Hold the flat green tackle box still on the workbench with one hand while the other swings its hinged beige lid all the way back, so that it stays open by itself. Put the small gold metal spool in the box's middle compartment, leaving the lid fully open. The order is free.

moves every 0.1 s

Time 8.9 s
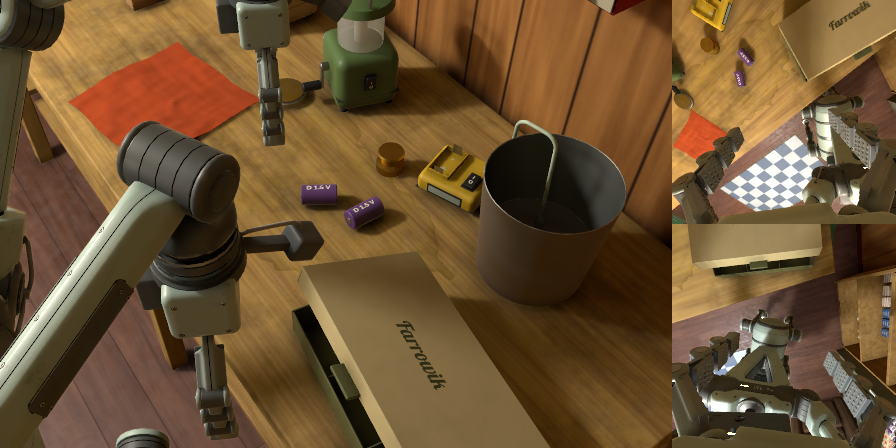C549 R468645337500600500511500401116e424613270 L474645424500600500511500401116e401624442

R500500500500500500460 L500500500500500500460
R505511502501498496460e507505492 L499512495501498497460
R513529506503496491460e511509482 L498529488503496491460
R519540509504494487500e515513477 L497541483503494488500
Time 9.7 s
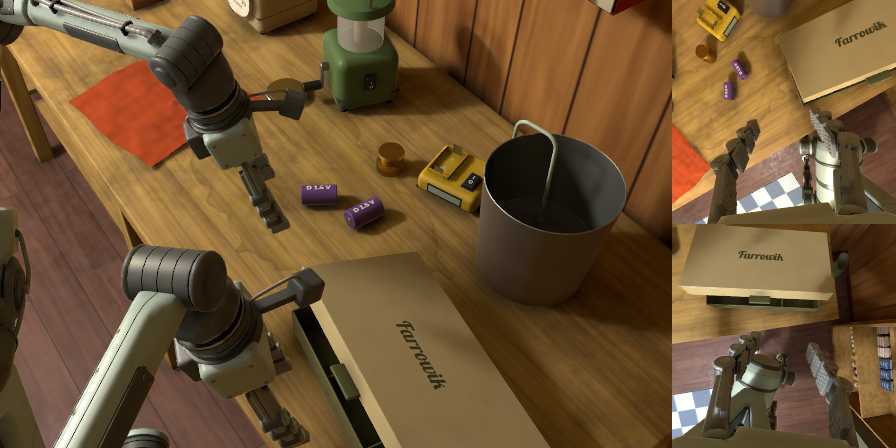C549 R481673343531594511526502404063e435622257 L472674412529595511527503404068e385629452

R521543510505493485460e506509489 L496544481503494487460
R521543509505493485460e506508492 L497545480503494487463
R521543509504493485460e507507496 L496545481503493487500e503499499
R519539508504493487500e508505500 L496543482503493488500e516502502
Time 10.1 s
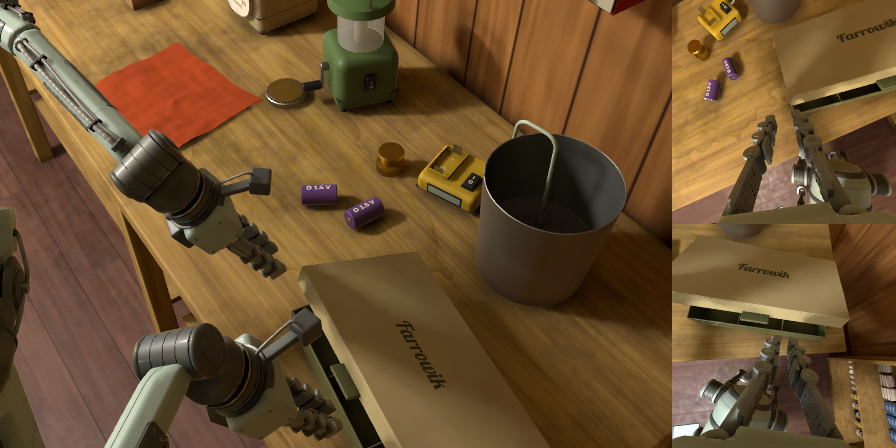C549 R490692348550584521537501407005e438626254 L470694404546586521537502407024e383629452

R516534508503494489500 L497539484503494489500e525503500
R510523505502497492500 L498527489502496492500e520502499
R504510501501499497500 L499511495e509501501
hold
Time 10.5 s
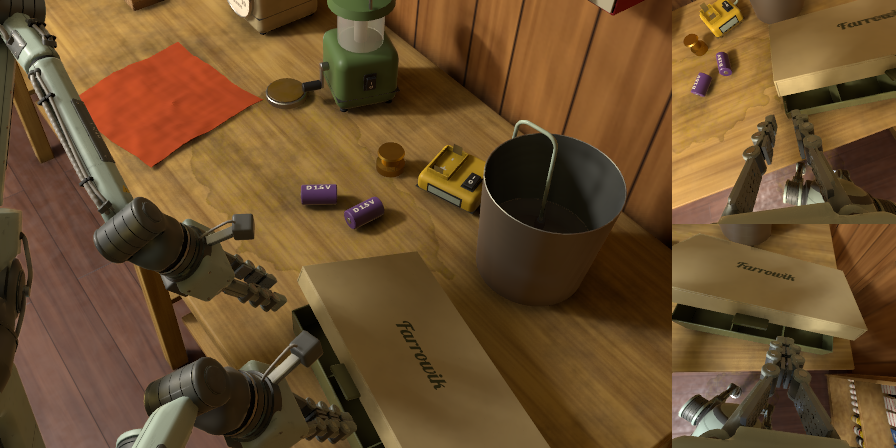C549 R494700349556579525541500409000e440627255 L470704400554581525542501409024e391629451

hold
R501501500500500500500 L501502500
R506507503 L507510503e513511508
R511514505 L514520507e521516511
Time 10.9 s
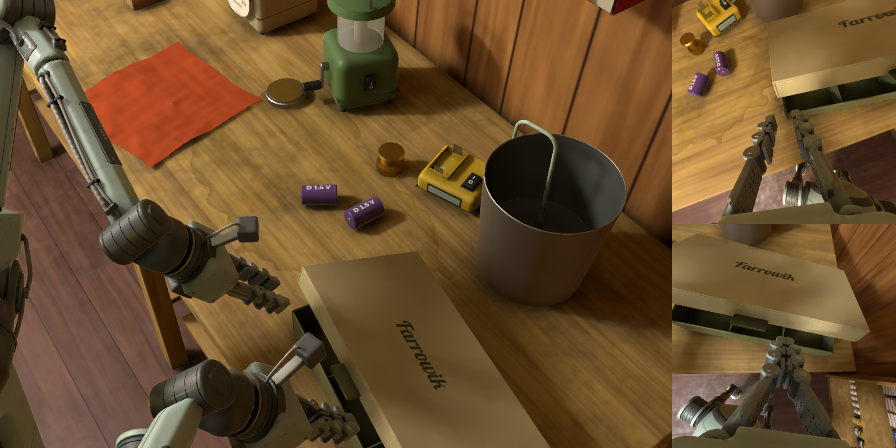C549 R495702350556579525541500409000e441627256 L472707400553581525542500409024e394631453

R514519507 L519529510e522512506
R514519506 L520530509e522508502
R512516505 L517526507
R510513504 L514522507500500499476
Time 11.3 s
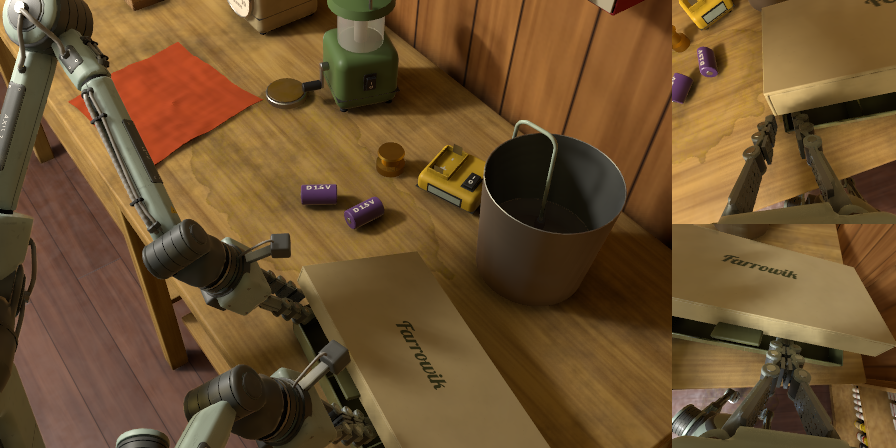C549 R501710353556579525541500409000e446629261 L480719404553581525542501409024e404635454

R506510503 L511516506e512510504
R504507502 L507511503e509511506
R503503501 L503506501
L501501500
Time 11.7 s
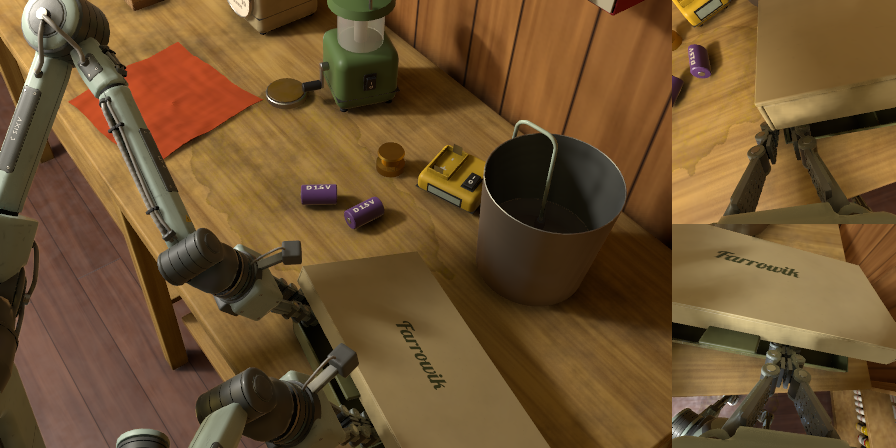C549 R503713354556579525541500409000e449631262 L483723406554581525542500409016e408639456

hold
hold
hold
hold
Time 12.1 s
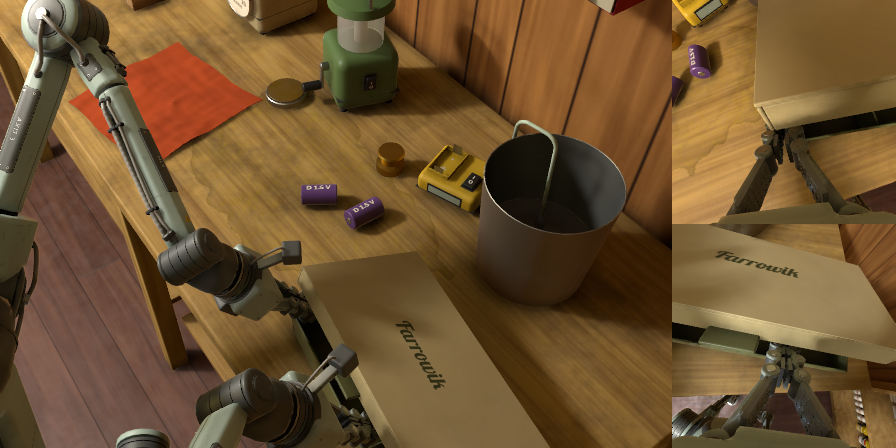C549 R503713353556579525541500409000e449631262 L483723406554581525542500409002e408639456

R504488502
R509476504501500499500
R514467507501500498500
R521461510501500497500
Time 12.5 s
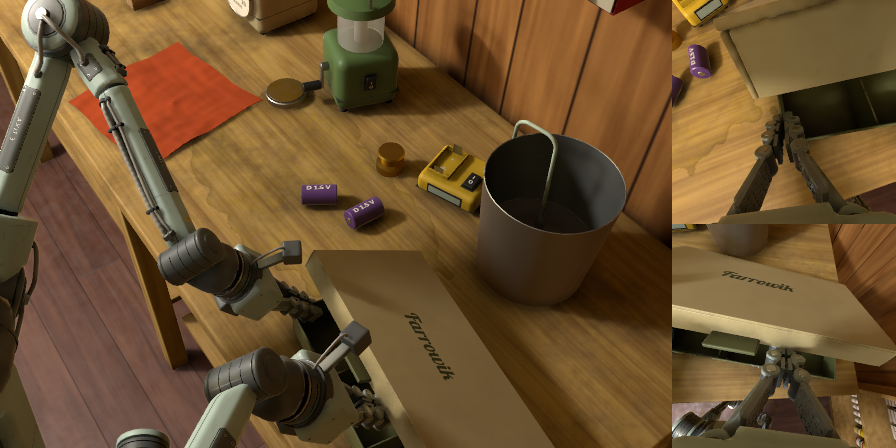C549 R508701356557578526541500409000e448630262 L483723406554581525542500409002e408639456

R527460513502500496500e500496508
R532463515502500496500e503498513
R537466517502500496500e508502518
R540472519502500496500e512505521
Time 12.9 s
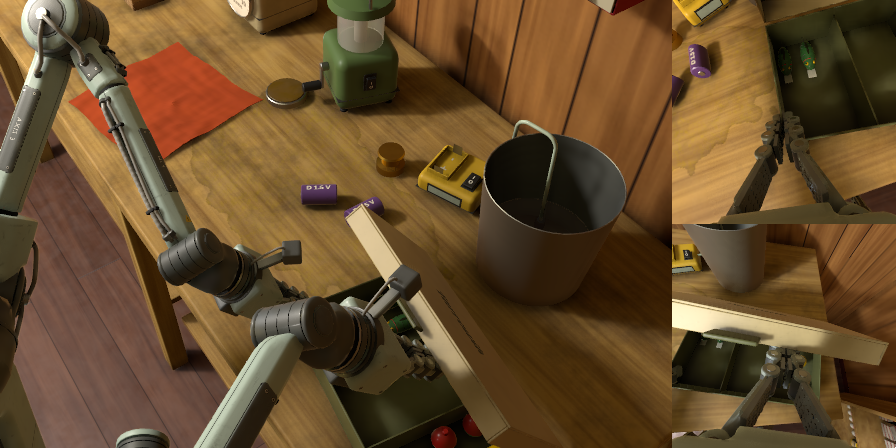C549 R523686363561574528541500409000e450630267 L483723406554581525542500409002e408639455

R543478520502500496500e515508525
R545483521502500496500e517511527
R546489521502500496500e517515529
R544495520502500495500e517517529
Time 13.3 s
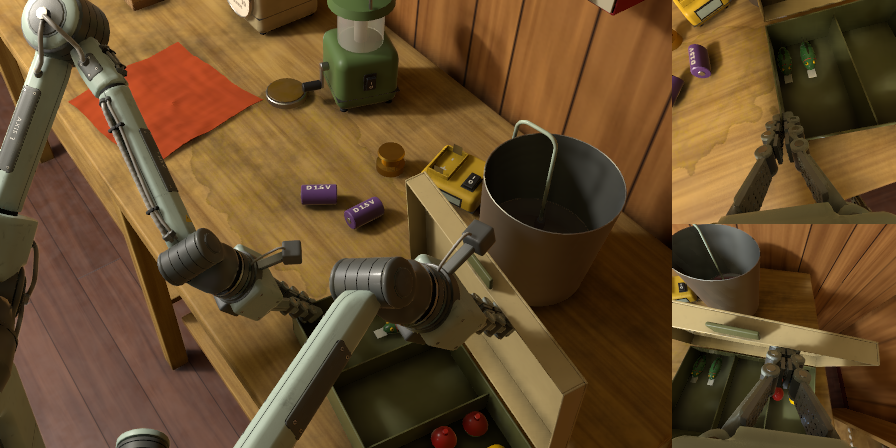C549 R543679372564570530542500409000e457635280 L483723406554581525542500409002e408639455

R538502517e515517525
R531507513502500496500e512514521
R522508509e508512514
R514507506501500498500
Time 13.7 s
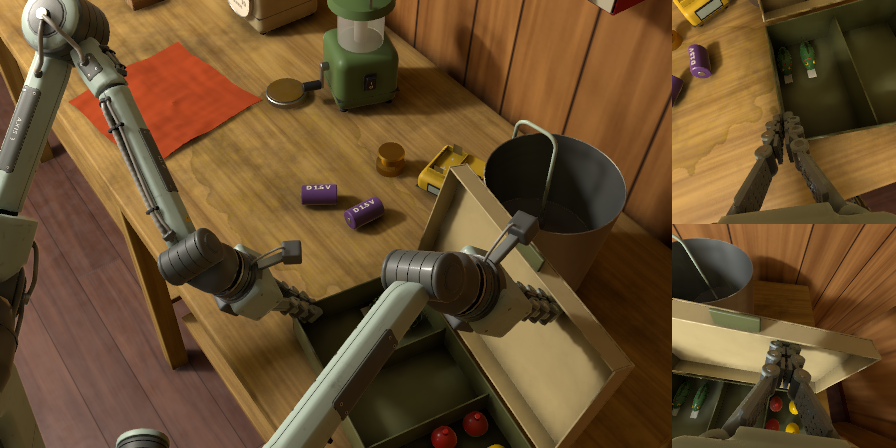C549 R555682377567567531542500409000e463642289 L483723406554581525542500409002e408639456

R507503504
hold
R501500500
hold
R499500499 L500500500500501500518
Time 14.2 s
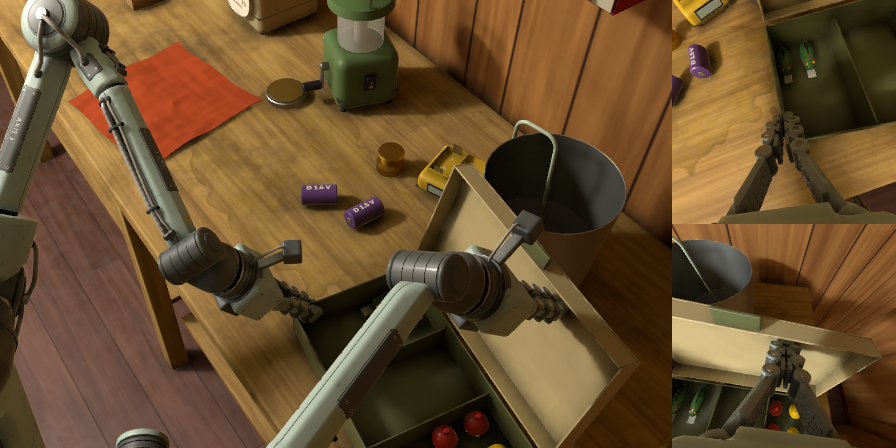C549 R556682378567567531542500409000e464643291 L483723406554581525542500409002e408639456

R489495494
R476490488
R469484483
R467482481500500500500
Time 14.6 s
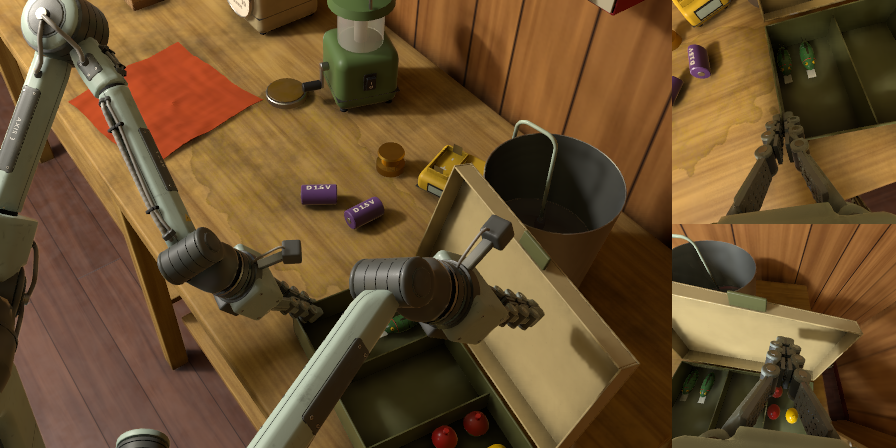C549 R546677372568566531542500409000e459637283 L483723406554581524542500409002e408639456

R467480480
R468479480
R472480482e481485478
R478484484 L499497501
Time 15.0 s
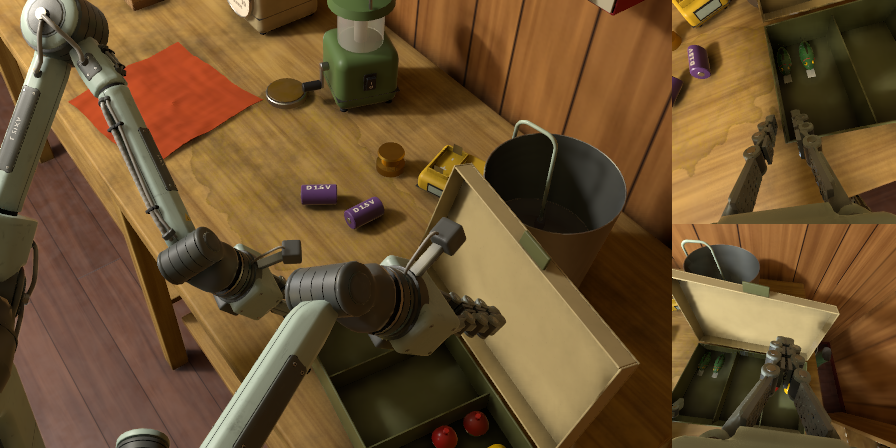C549 R532668364568566531542500409000e451630271 L483723406554581524541500409024e408639456

R488491491 L498484506
L498471513500499500500
L503471528500498500500
L509478542501497500500
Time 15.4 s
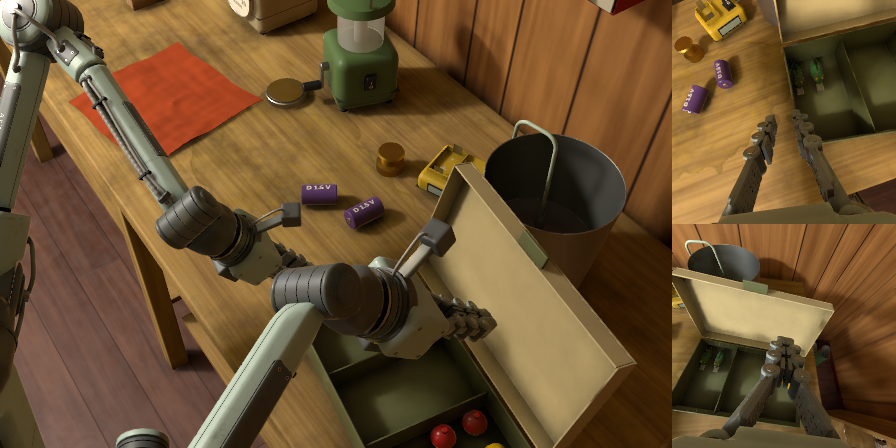C549 R530667362568566531542500409000e449629268 L483712415553581525543500410024e398641461

L513487548501496499500e479524522
L515492549501496498540
L517496550502496499540
L518498551502496499540
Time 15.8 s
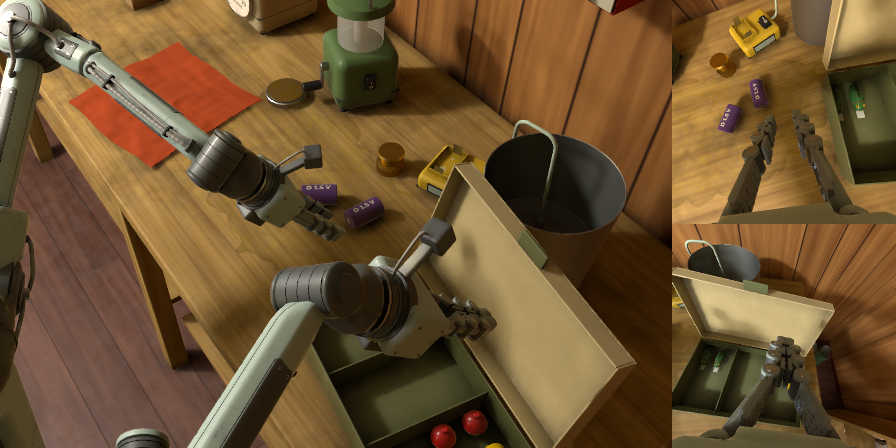C549 R531667363568566531542500409000e449629268 L490709437553580529548500412029e390651469

L518501550501497499540
L518502550501497498540
L518503549502496498529
L519504550502496499500
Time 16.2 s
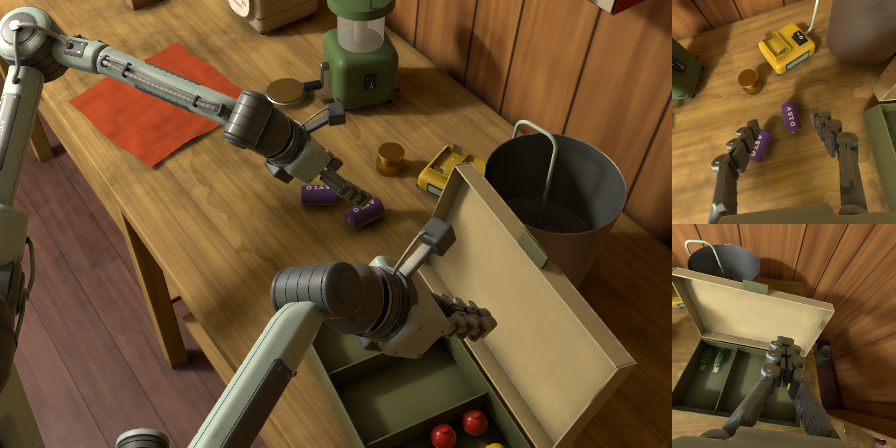C549 R531667363568566531542500409000e449629268 L498710459553578532552500415076e388658473

L519505549502496499500
R500500500 L518505547502496498500
L516505542501497498500
L514504534501498499500
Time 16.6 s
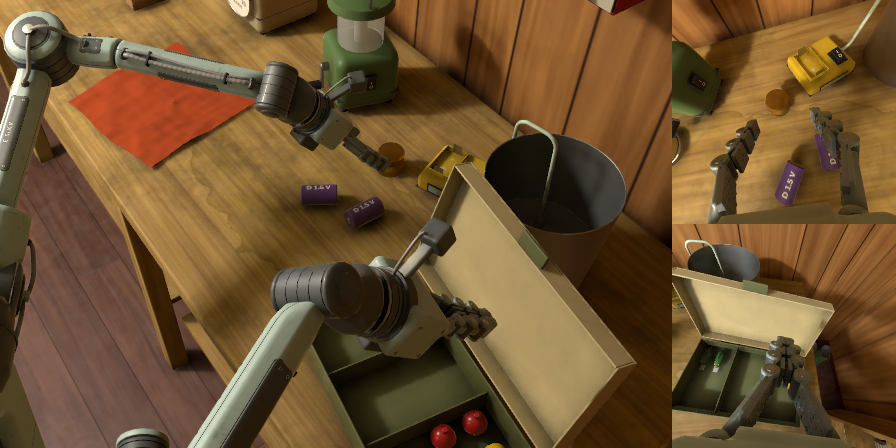C549 R531667362568566531542500409000e449629268 L506712478553577535556500417076e390660473

L508502519
L503500505501499499500
hold
hold
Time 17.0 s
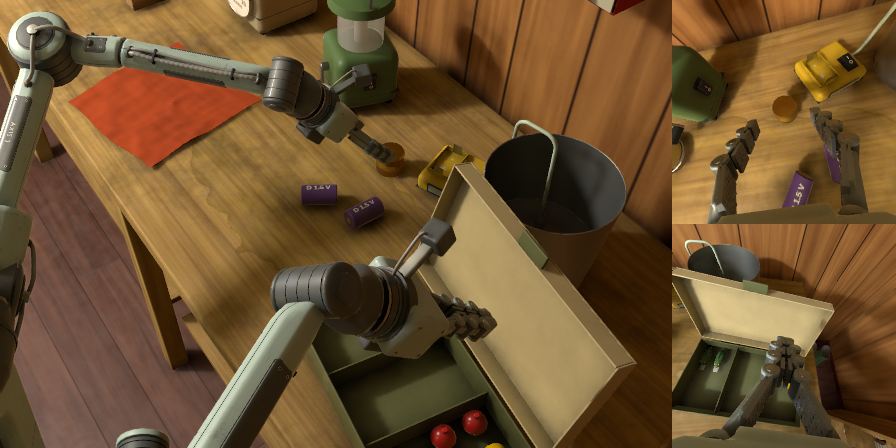C549 R531667362568566531542500409000e449629268 L507712481553577536557500418076e391660473

hold
hold
L507512505
L514523511
L516525512
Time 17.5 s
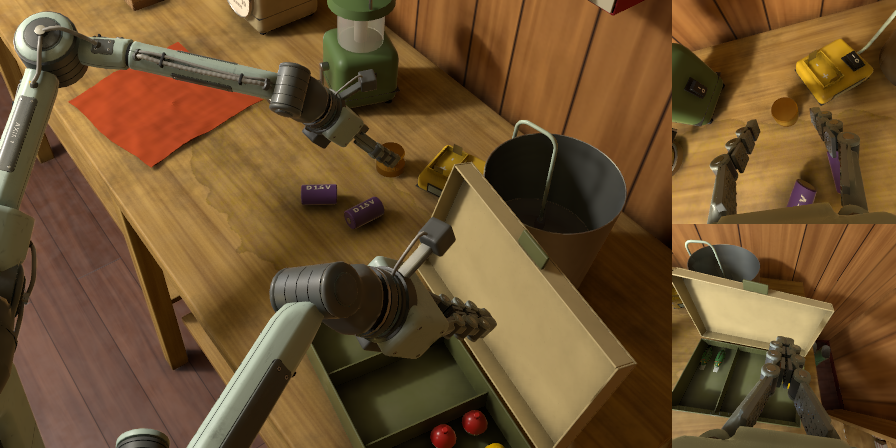C549 R530667362568566531542500409000e449629268 L510717484553577537557500418076e394660473

L514520510500500500460
L510514507500500500460
L507510504500501499460
L504506502
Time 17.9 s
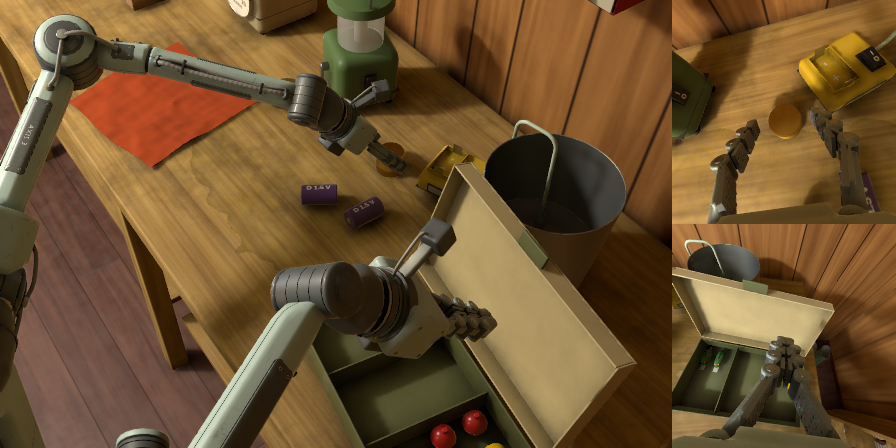C549 R531667362568566531542500409000e449629268 L515724487552577536557500418076e400661472

L501502501500500500500
L500500500500500500460
L500499500500500500470
hold
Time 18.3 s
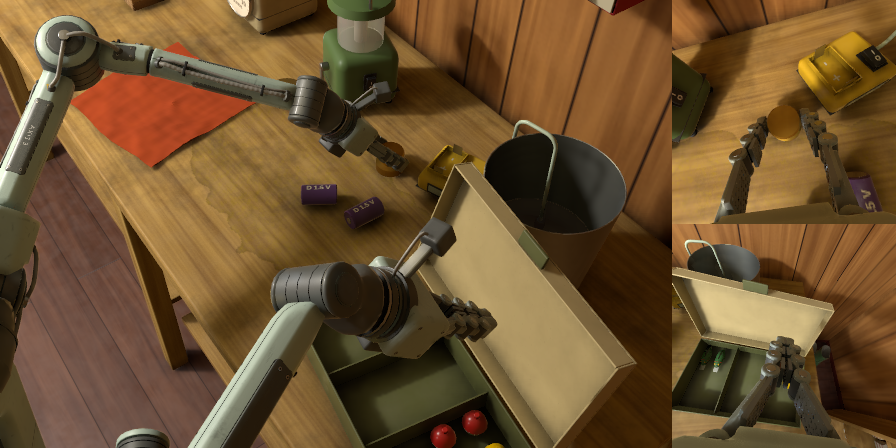C549 R531667362568566531542500409000e449629268 L516725487553577536556500417048e400661472

hold
hold
L500484500e498499500
L500467500500501500500e495495499
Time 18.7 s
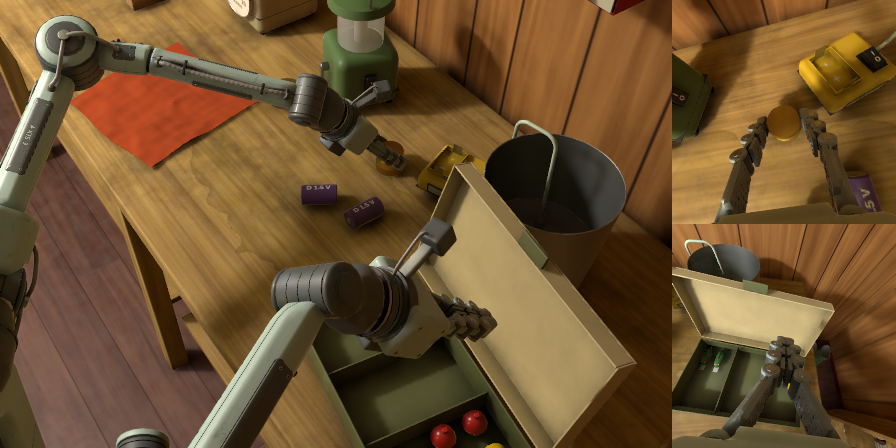C549 R531667363568567531542500409000e449629268 L516722487553577536556500417047e399661472

L500455498500506500500e491494500
L498453495500512500500
R500500500 L491461483500515500500
L484472469500516500500
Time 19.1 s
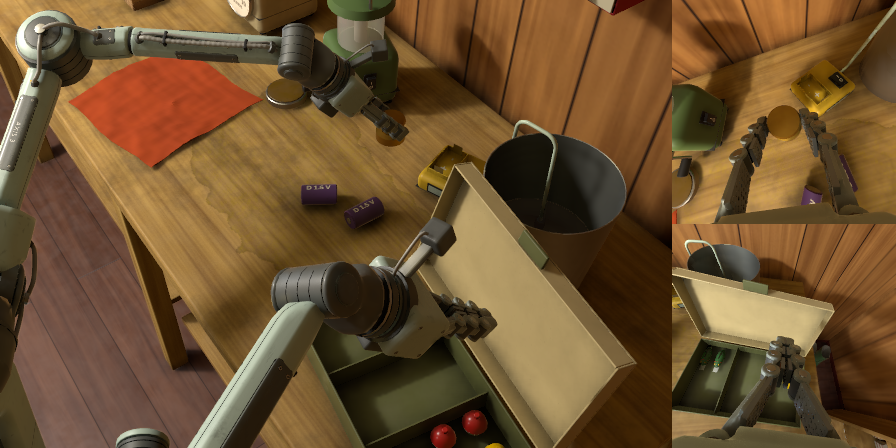C549 R531667363568567531542500409000e449628268 L514703484558577527543500410047e393660473

L479484459500516500500
L478494455500516500500
L482500452500516500500
L487501450500516501500
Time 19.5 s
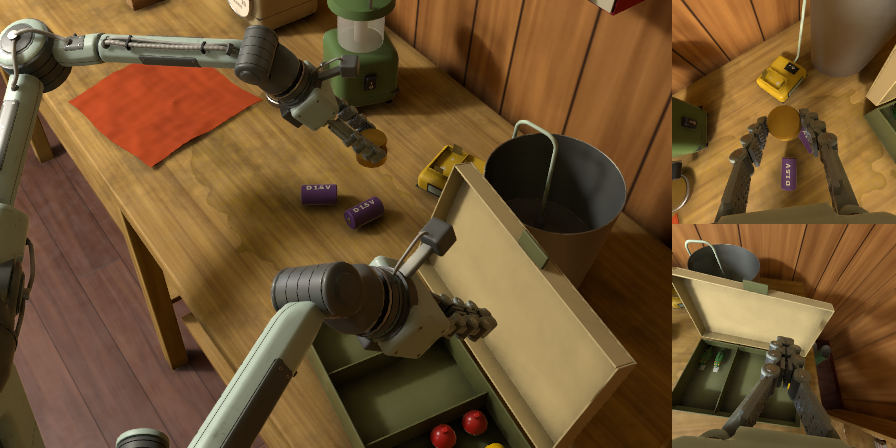C549 R531667363568567531542500409000e449628268 L505698464564576513519500402047e384666476

L492501448500516501500
L497501447499516501500
L501501447499516500500
L504500447499517500500e513489495
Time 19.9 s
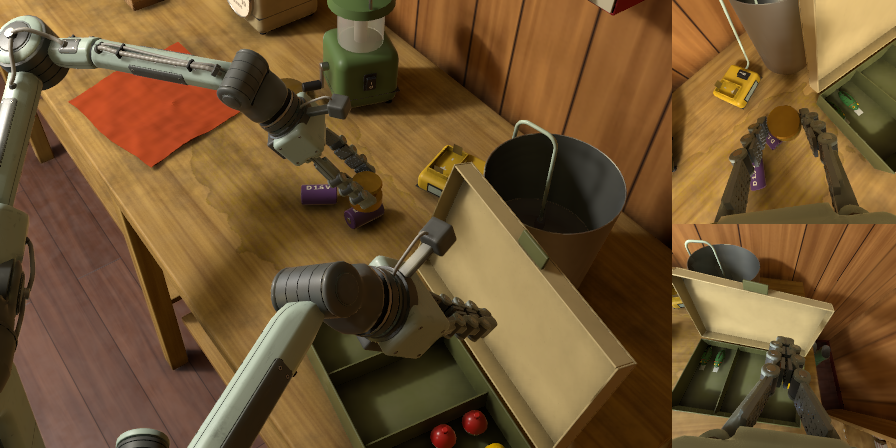C549 R531667362568567531542500409000e449628268 L503698441564577497495500400047e385663475

L506500447499517500500e517487493
L508500448500516500500e520484491
L509499448500516500500
L510500448499516500500
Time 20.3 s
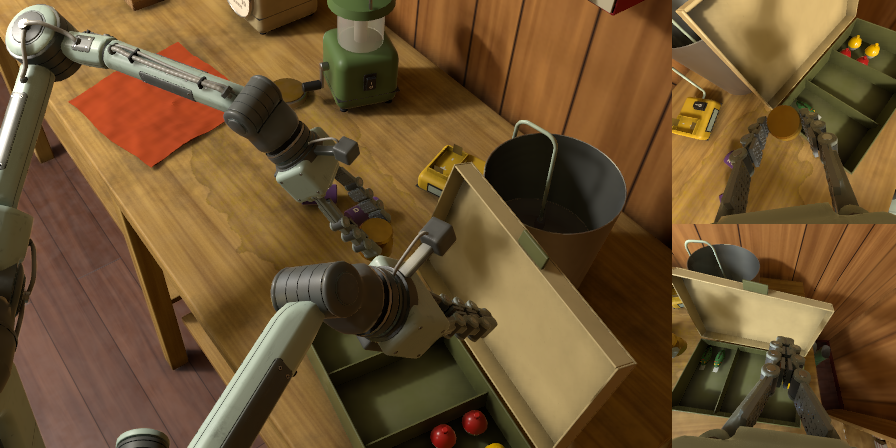C549 R531667362568566531542500409000e449628268 L506698418561577482471501404047e394655471

L511501448499516500500
L512501448499516500500
L511502448499516500500
L511504449499516499500
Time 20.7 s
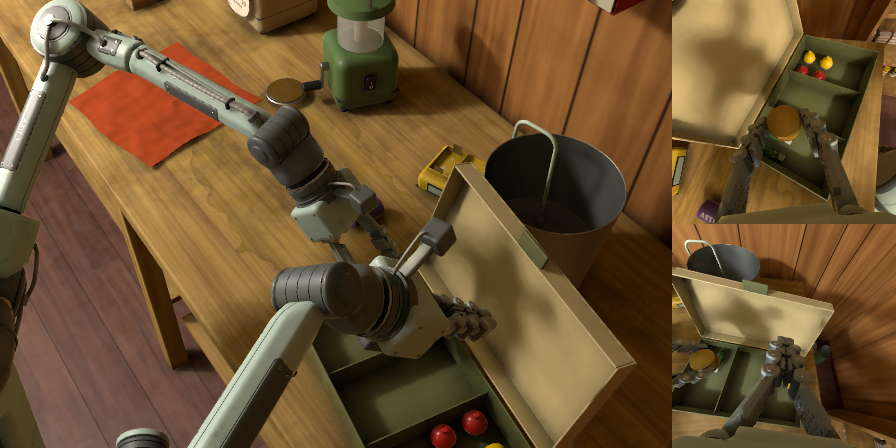C549 R531667362568566531542500409000e449628268 L511698395554577467448500414047e407649463

L511507450499516499500
L511510452499515500500
L509516462500511500500
L506519474500506500500
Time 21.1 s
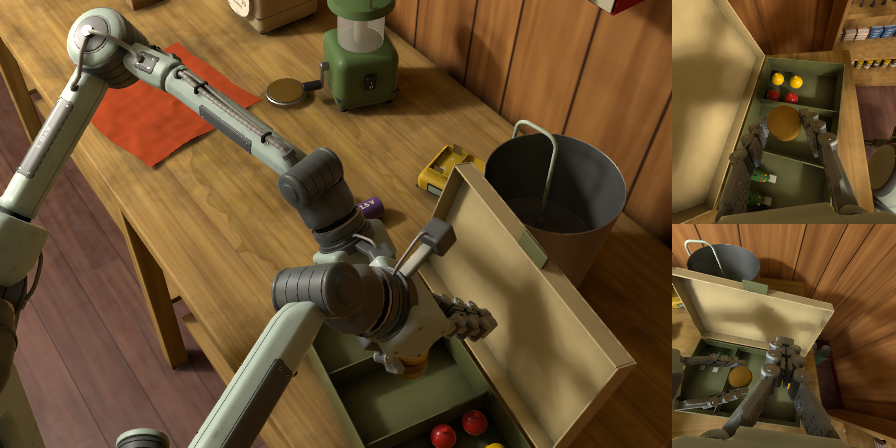C549 R531667362568566531542500409000e449628268 L515702375546577456431500427047e421648456

L503513487499503499500
L501505496
hold
hold
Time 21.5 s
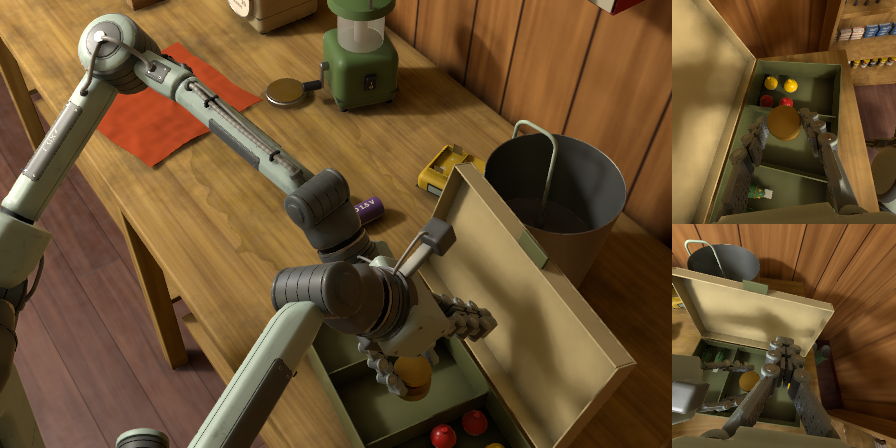C549 R531667362568566531542500409000e449628268 L516706372546576454429500429047e423649455

L500514501
L500527502
L500530502
L499525501500501501500
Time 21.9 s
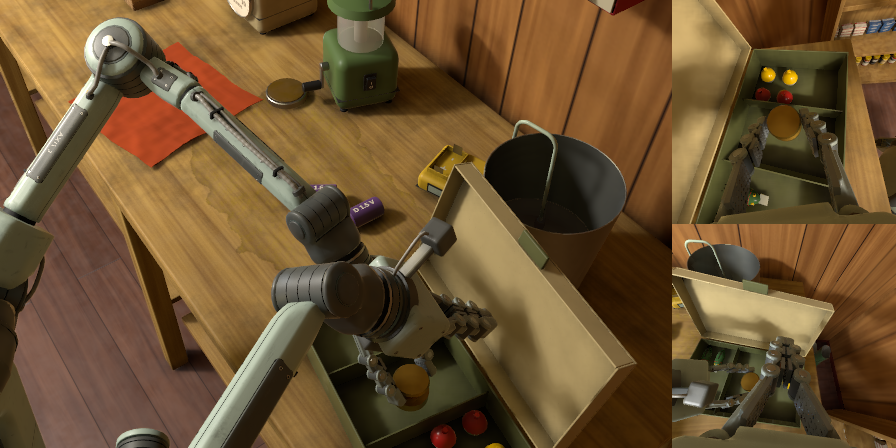C549 R531667363568567531542500409000e449628268 L516715373546576454429500429047e425651455

L499521500
L500517500
L500513500
L500508500
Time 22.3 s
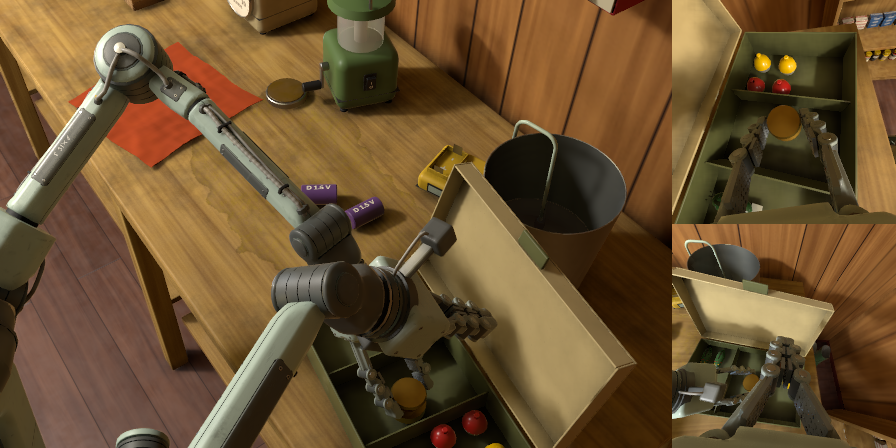C549 R531667362568566531542500409000e449628268 L516723373545577454429500430047e427653455

L499504500
hold
hold
hold
L501501501500500500519
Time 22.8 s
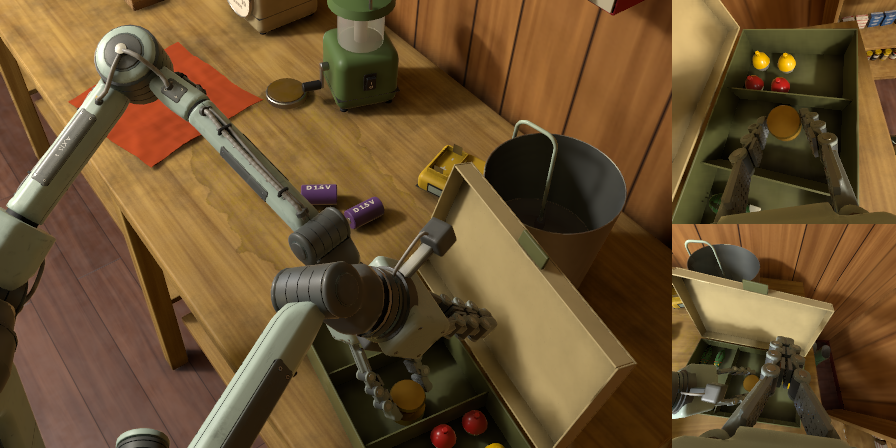C549 R531667362568566531542500409000e449628268 L515724373545577454429500430047e427654455

hold
hold
hold
hold
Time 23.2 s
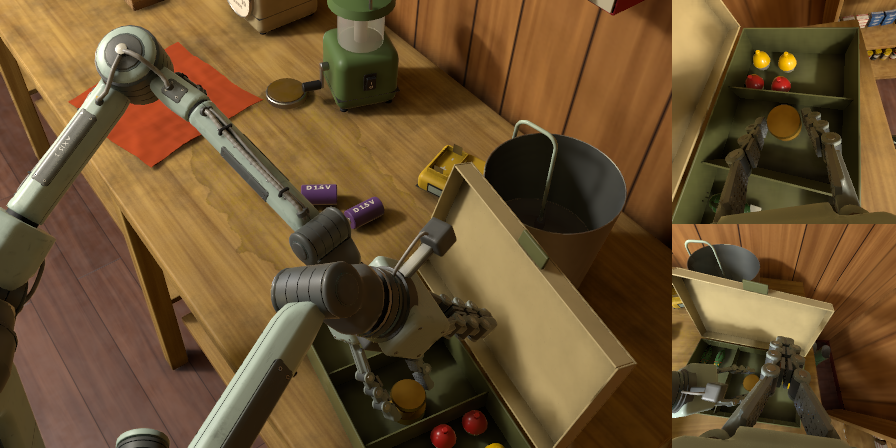C549 R531667362568566531542500409000e449628268 L516724373545577454429500430053e427654455

hold
hold
hold
L499489499
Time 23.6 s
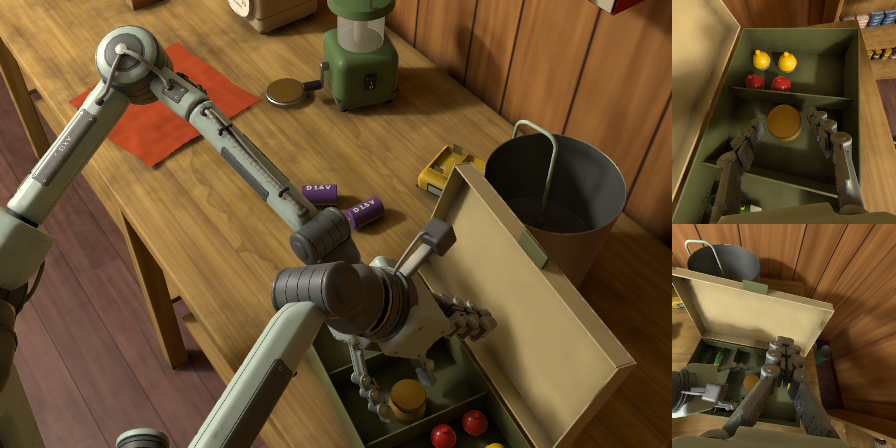C549 R531667362568566531542500409000e449628268 L516724373545577454429500430066e427654455

L498469499
L494454498
L490450495
L487451493
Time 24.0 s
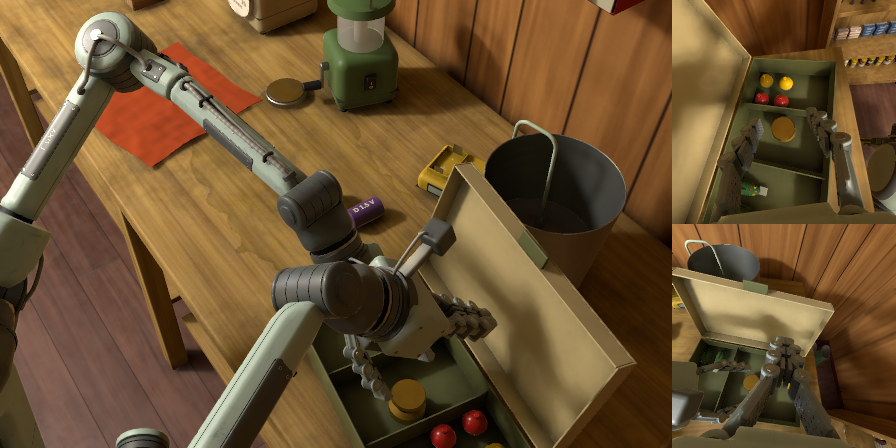C549 R531667362568566531542500409000e449628268 L513706372545577454429500430066e422649455

L483455492
L485468493
L493486496
hold
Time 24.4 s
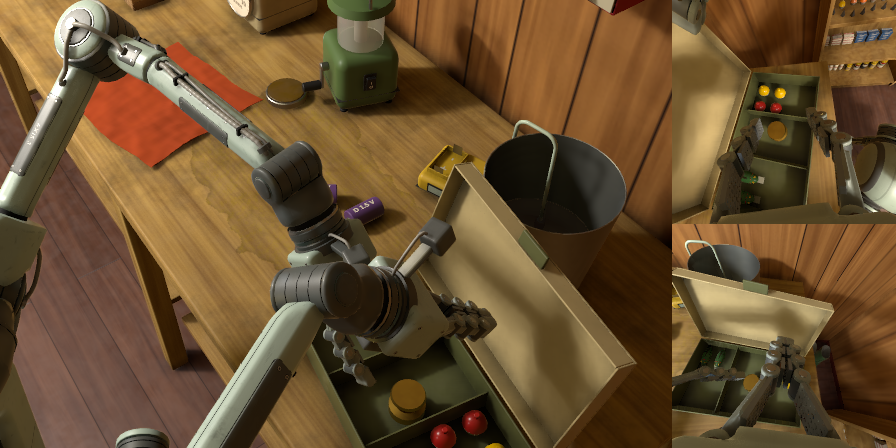C549 R530667362568566531542500409000e449628268 L507692369545577454429500430066e417644455

hold
hold
hold
hold
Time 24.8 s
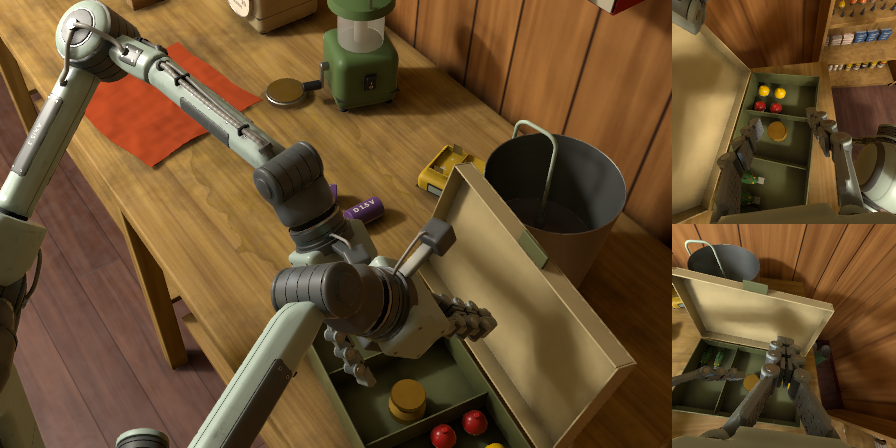C549 R531667362568566531542500409000e449628268 L508693369545577454429500430066e417644455

hold
hold
hold
hold
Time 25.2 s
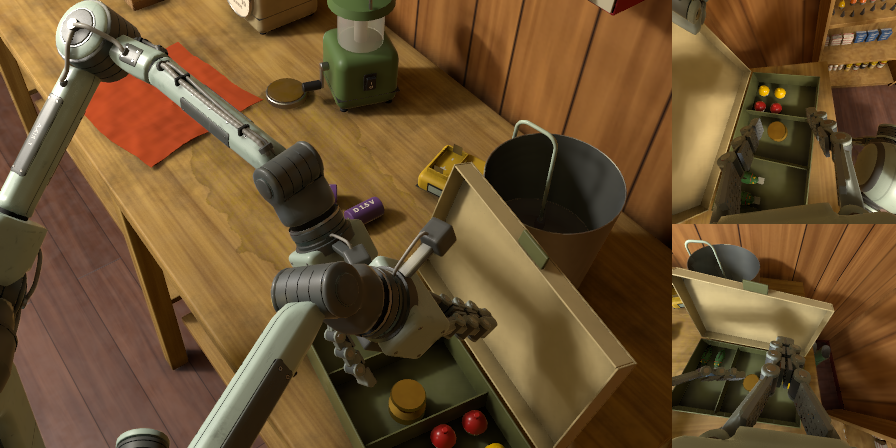C549 R531667362568566531542500409000e449628268 L508693369545577454429500430066e417644455

hold
hold
hold
hold
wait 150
done
